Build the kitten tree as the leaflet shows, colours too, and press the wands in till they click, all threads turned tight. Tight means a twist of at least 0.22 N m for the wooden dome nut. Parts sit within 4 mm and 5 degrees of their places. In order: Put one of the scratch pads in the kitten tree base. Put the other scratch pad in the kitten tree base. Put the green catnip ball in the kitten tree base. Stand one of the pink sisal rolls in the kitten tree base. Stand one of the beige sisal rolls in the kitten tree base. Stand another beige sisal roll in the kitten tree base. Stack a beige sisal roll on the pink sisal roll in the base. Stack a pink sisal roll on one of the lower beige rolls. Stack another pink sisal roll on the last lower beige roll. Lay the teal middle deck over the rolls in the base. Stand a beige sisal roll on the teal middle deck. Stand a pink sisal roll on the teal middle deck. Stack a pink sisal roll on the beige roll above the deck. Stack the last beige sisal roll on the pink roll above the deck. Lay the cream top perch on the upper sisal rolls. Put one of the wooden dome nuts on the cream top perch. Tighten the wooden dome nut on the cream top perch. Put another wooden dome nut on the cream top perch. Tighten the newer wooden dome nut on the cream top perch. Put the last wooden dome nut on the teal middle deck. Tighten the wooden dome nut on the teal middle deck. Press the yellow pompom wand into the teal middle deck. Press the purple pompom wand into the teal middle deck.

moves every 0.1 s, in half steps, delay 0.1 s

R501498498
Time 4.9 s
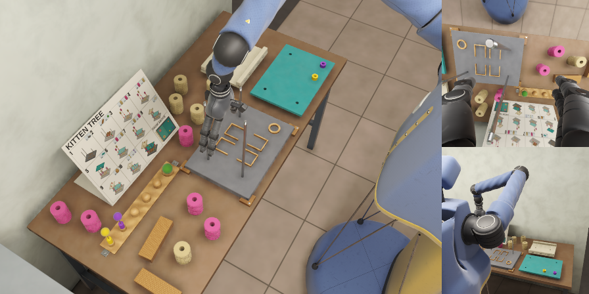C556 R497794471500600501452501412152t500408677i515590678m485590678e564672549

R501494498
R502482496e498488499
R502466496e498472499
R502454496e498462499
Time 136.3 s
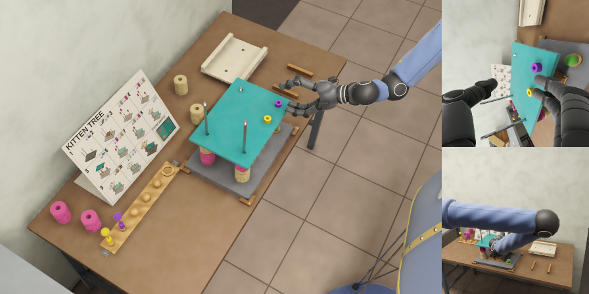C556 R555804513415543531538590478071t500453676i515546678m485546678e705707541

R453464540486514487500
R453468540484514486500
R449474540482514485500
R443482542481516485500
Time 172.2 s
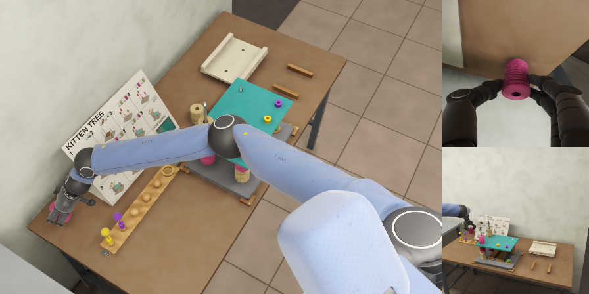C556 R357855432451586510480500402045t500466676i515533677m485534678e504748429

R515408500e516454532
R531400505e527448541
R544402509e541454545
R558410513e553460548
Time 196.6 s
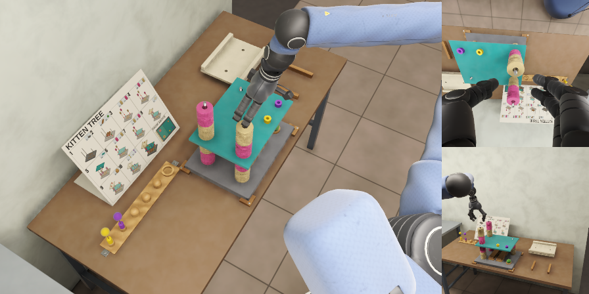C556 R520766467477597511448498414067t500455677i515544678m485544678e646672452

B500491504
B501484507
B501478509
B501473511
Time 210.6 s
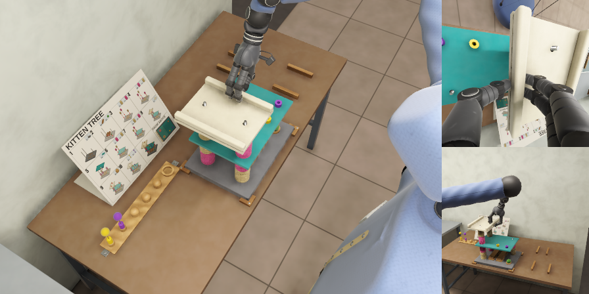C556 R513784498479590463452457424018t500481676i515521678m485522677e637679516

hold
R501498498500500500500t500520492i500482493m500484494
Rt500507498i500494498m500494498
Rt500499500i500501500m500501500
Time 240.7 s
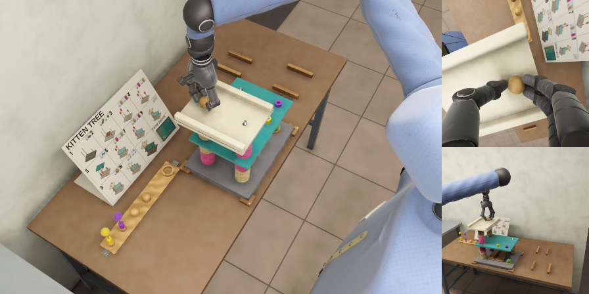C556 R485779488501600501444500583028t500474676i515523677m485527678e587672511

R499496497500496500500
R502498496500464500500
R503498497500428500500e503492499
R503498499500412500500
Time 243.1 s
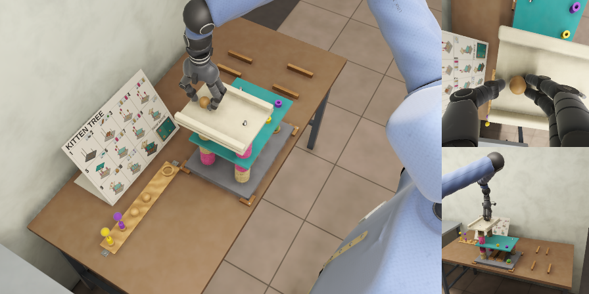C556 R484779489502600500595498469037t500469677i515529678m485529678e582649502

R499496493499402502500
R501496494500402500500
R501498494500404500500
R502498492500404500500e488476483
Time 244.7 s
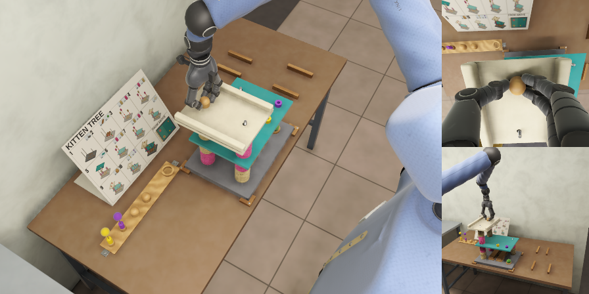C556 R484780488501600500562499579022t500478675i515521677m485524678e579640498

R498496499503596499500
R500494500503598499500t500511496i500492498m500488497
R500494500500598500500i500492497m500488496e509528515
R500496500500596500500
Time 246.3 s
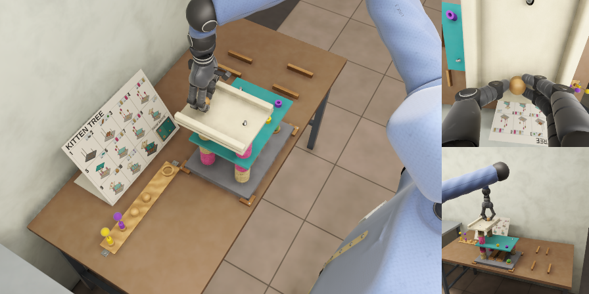C556 R486780489501600500446500416021t500479675i515521677m485524677e587663509

R498494495500594500500
R497494497500594500500e498524505
R497494497500592500500
R497494497502592501500e498518504
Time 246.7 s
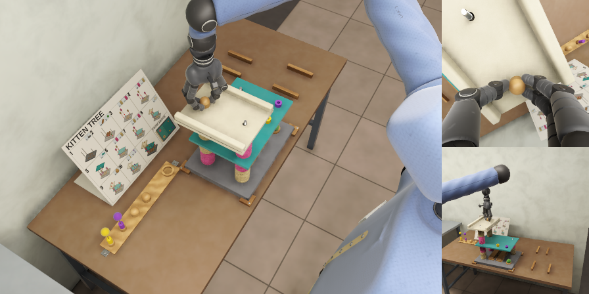C556 R486780488501600500404501471021t500478676i515521677m485523677e588667510

R497494497502594501500
R497494497500594500500
R496494498500594500500t500509497i500495499m500492498e497520503
R496494498500592500500t500504499i500498500m500497500
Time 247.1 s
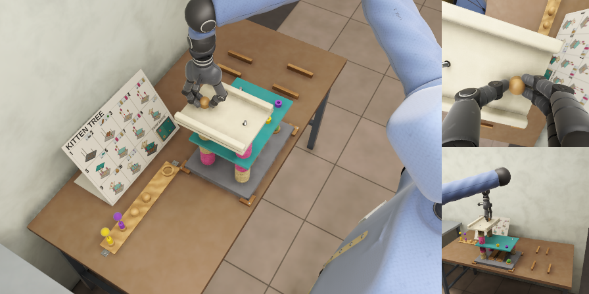C556 R486780488501600500409501541021t500478676i515520677m485523677e588671511

R496494498502592501500t500499500i500501500m500501500e501512503
R499494497502566501500t500499500i500502500m500502500
R499496497500528500500t500498499i500503499m500504499
Rt500497500i500504500m500505500
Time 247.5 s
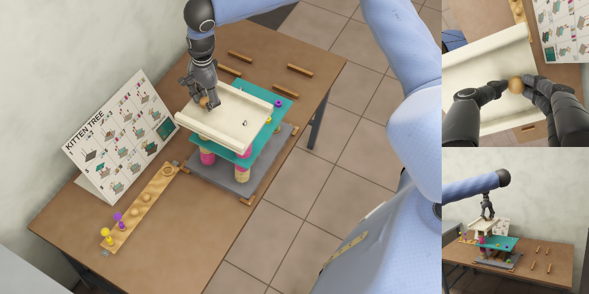C556 R485780488501600501442500582025t500475676i515522677m485524678e587673511

Ri500504500m500503500
R500496496500498500500t500498500m500501500
R502496496500470500500t500498500i500502500
R503496497500434500500t500498500i500502500m500501500
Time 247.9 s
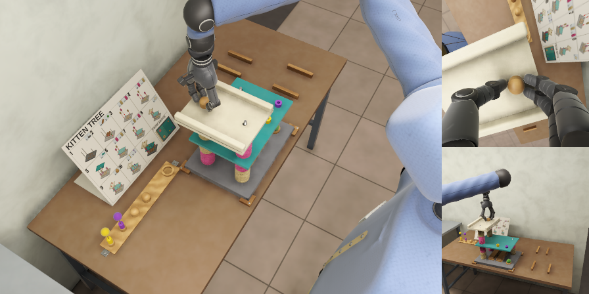C556 R485780488501600500442500581032t500472676i515526677m485528677e587673511

R503496499500412500500t500498501i500502501m500501501e501488498
R503498499500408500500i500502501
R503498499500408500500i500502501m500501501
R502498501500408500500t500499500e502484496
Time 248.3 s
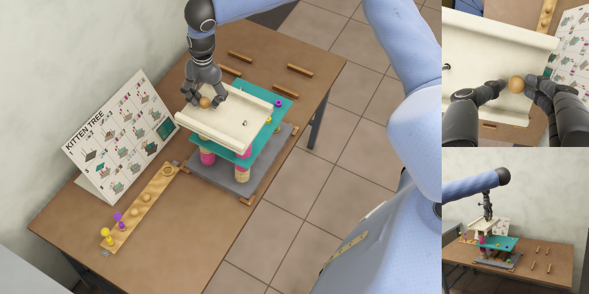C556 R486780488501600500404501529036t500470677i515528678m485529678e588671511

R500496500500408500500
R501496498500408500500
R500498500500408500500e497486497
R500496500500406500500
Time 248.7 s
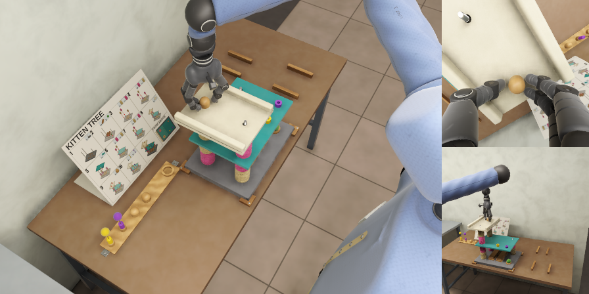C556 R486780489501600500409501459037t500469677i515529678m485529678e588667510

R498496499500408500500
R499498497500408500500e494486495
R498496499500408500500
R496496498500408500500e494480493
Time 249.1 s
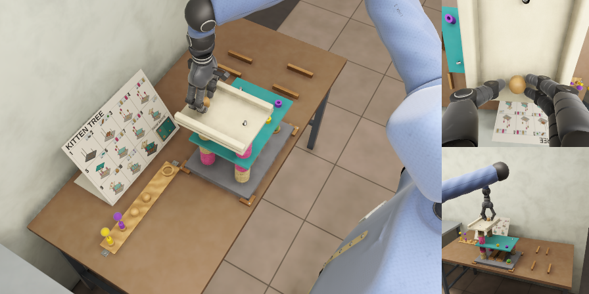C556 R485780489501600500457501410037t500469677i515529678m485529678e587663509

R496498498500404500500
R497496497500404500500
R497496497499404502500e493482492
R497496497499404502500
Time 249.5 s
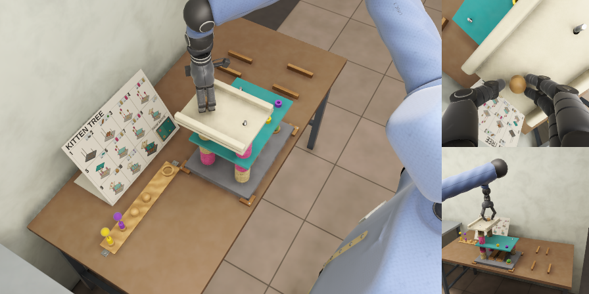C556 R485780489502600500519500402037t500469677i515529678m485529678e585659507

R498496495500404500500e490478489
R498496495502402501500
R498496495500404500500e490478489
R500496496500404500500
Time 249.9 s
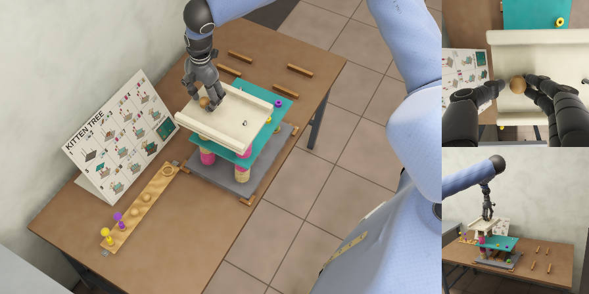C556 R484780489501600500581499441037t500469677i515529678m485529678e583653504

R498498495500402500500e488476488
R499498493500404500500
R499496493499404502500
R502498492500404500500e491478487
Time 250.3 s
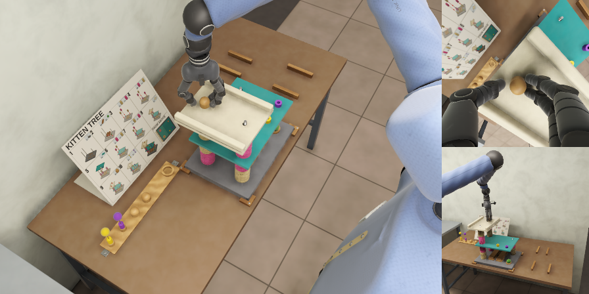C556 R484780489502600501598498520038t500469677i515529678m485529678e581647501

R501496494500402500500e488472483
R501496494500404500500t500503500i500498500m500497500
R503498493500404500500t500511500i500489500m500488500
R502496495500404500500t500510500i500492500m500491500e490474482
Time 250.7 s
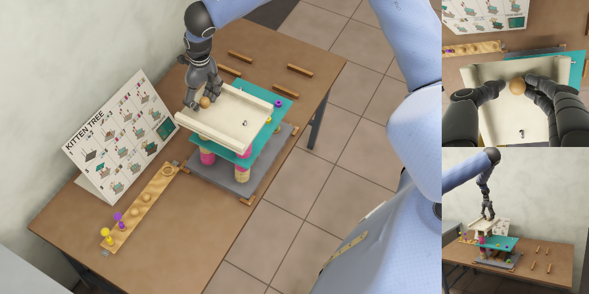C556 R484780488502600501558498581035t500470677i515528678m485528678e579640498

R502496495498404499500t500507497i500495498m500494497
R502496495498404499500t500513493i500490495m500489494
R502496496499428502500t500523488i500482492m500481491
R500494496499468502500m500481493
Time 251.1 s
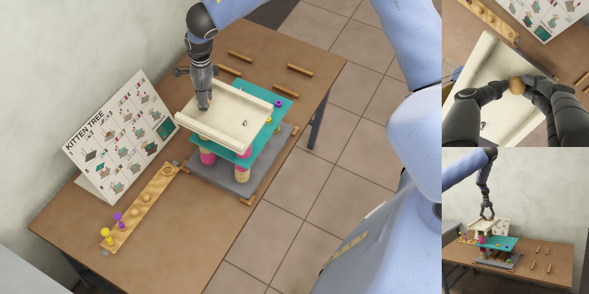C556 R485780488502600501491499600021t500478675i515521676m485523677e577634494

Rt500524490i500483494m500479493
hold
hold
R497494497500526500500e510534522
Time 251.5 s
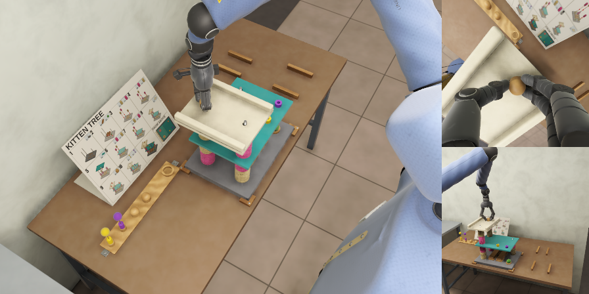C556 R485780488501600500484500599020t500479675i515520676m485523677e577633493

R496494498500564500500e524578548
R496494500500590500500
R497494501500600500500
R496494498502602501500
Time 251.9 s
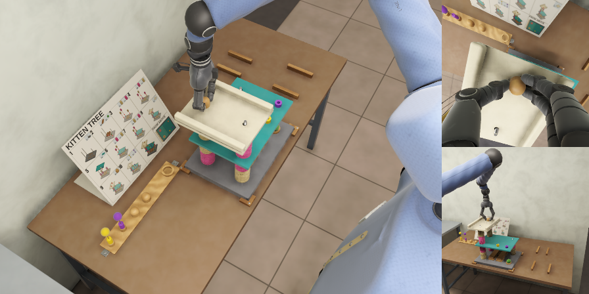C556 R484780488501600500533499595020t500479675i515520676m485523677e580643500

R496494498502604501500
R497494501500602500500
R499494502500598500500i500483493m500478491e505530513
R500494500500594500500
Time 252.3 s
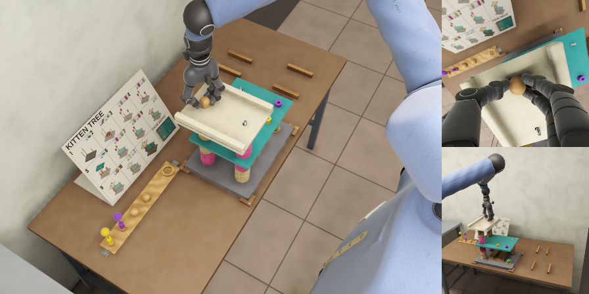C556 R484780488501600500589499545020t500479675i515520677m485523678e582651503

R500494500502592501500
R500494500502590501500e504514506
R501494498500590500500e501506503
R501494498500594500500
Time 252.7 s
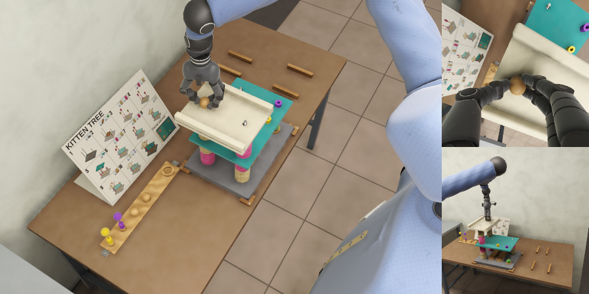C556 R484780489501600500599499486020t500479675i515520677m485523678e584655505

R501494498500594500500
R501494498502596501500e507526510
R501494498502596501500
R502494496500596500500
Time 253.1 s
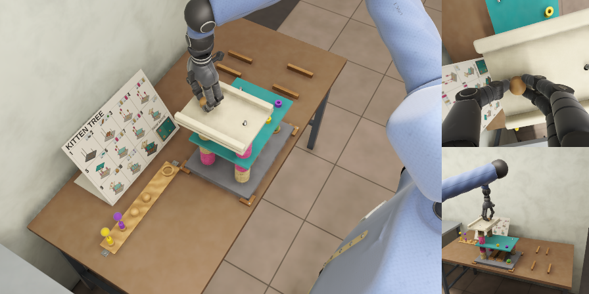C556 R485780489501600500557500418020t500479675i515520677m485523677e585659507

R502494496500594500500e503524508
R500494496500596500500
R500494496500596500500e504520506
R500494496500594500500
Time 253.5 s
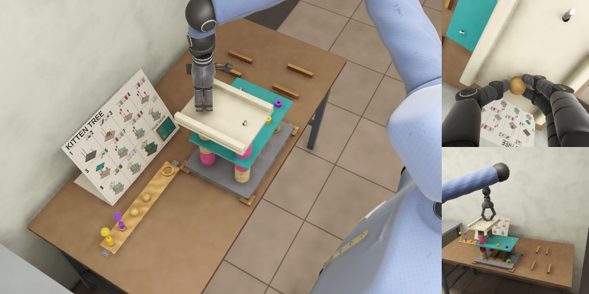C556 R485780489501600500489500401020t500479675i515520677m485523677e587664509

R500494496503588499500e498498499
R498494495502576501500e492470490
R497494497500568500500e493470490
R497494497500566500500e493472490
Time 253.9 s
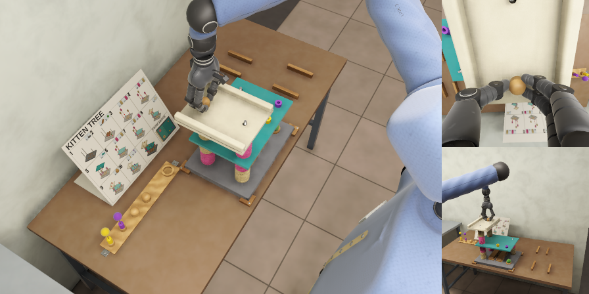C556 R486780489500600500432501426020t500479675i515520676m485523677e587663509

R497494497500566500500e498484495
R497494497500568500500
R497494497500566500500
R497494497502566501500e502516505
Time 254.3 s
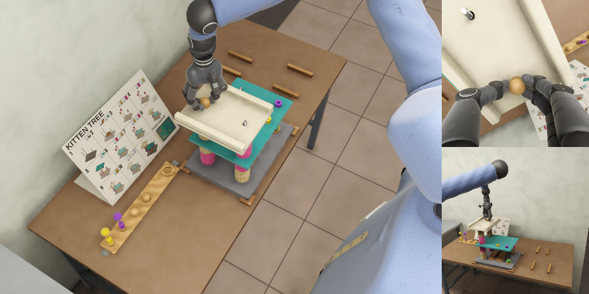C556 R486780488501600500407501462020t500479675i515520676m485523677e586660508

R497494497502568501500e497492497
R497494497500568500500e494482493
R497494497500556500500
R496494498500536500500
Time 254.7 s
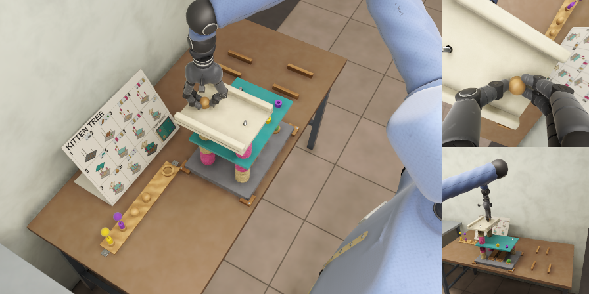C556 R486781488501600501401501512020t500479675i515520676m485523677e586659507

R498494499500526500500
R498494499502524501500
R498494499502524501500
R498494499500524500500e499506502
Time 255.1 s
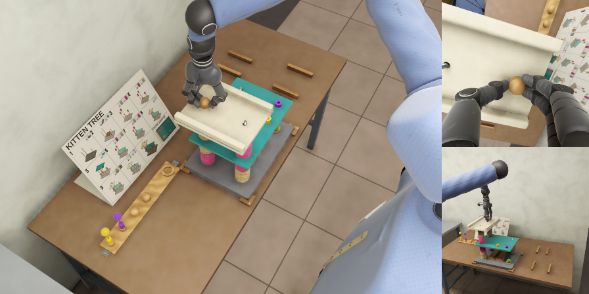C556 R486781488501600501407501536020t500479675i515520676m485522677e586661508

R498494499500524500500
R501498498500496500500
hold
hold
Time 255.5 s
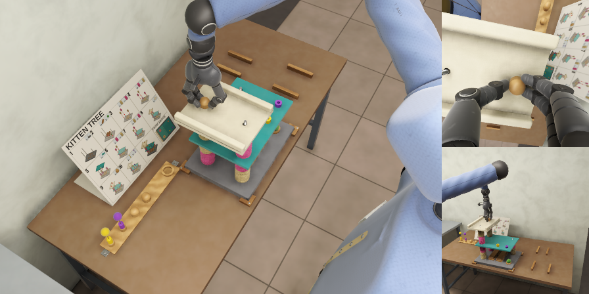C556 R486781488501600500409501540020t500479675i515520676m485522677e586661508

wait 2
Rt500517492i500489496m500485495
Rt500505498i500497499m500496499
Rt500499500i500501500m500501500
Rt500498500i500502500m500502500
Rt500497500i500503500m500503500
Rt500496500i500504500m500504500
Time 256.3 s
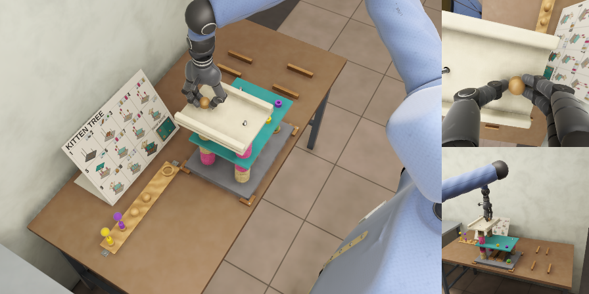C556 R485781488501600500409501541024t500476676i515521677m485524677e586661508

Rt500494501i500506501m500506501
Rt500494501i500507501m500507501
Rt500495501i500505501m500506501
R500498496t500496501i500502501m500506501
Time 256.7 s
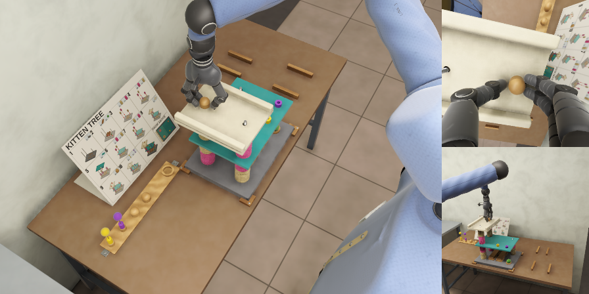C556 R486780488501600500409501540034t500471676i515527677m485528678e586661508

R500494496
R500480496
R500460496t500494500i500506500m500506500e504468491
R497440492t500493500i500508500e500454485
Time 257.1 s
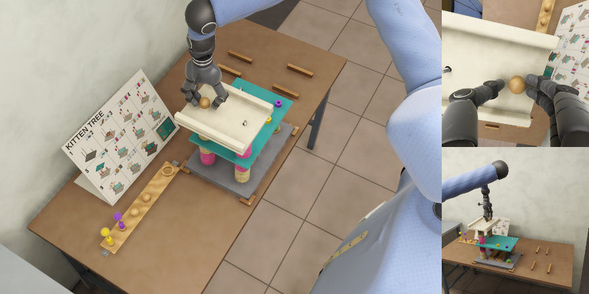C556 R486780488501600500409501540041t500468677i515529678m485533678e586660508

R488430483500498500500m500503500e489440475
R464442464e463440465
R441462442500496500500e437464465
R430488433501494498500e422492469
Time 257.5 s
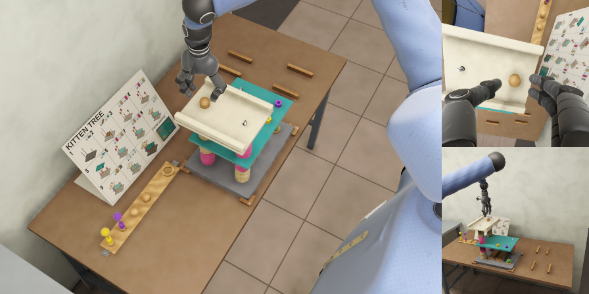C556 R482766484501600500408500540054t500461677i515537678m485538678e583647502

R424506430500492500500e415508470
R426526431500490500500e417518471
R432538436501490503500e420528472
R438554443501490503500e425540477
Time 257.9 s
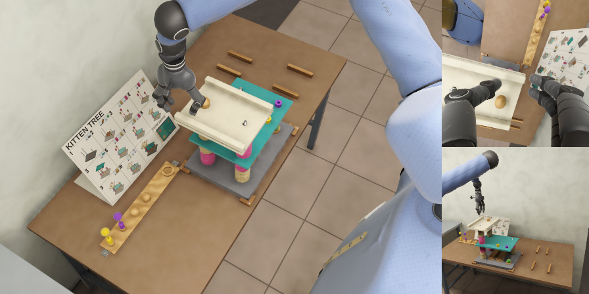C556 R466768470502600501406501534054t500461677i515537678m485538678e565646494

R445568453499490502500e427548477
R451582462499490502500e439572490
R459590470501490503500
R468596479501490503500
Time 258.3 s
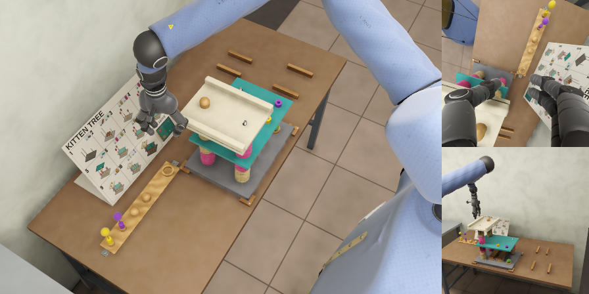C556 R453783459502600501404501527054t500461677i515537678m485538678e549657489

R471596482499488502500
R469594486499490502500e459566488
R469596486501490503500e457564483
R467596485501488503500e458568481
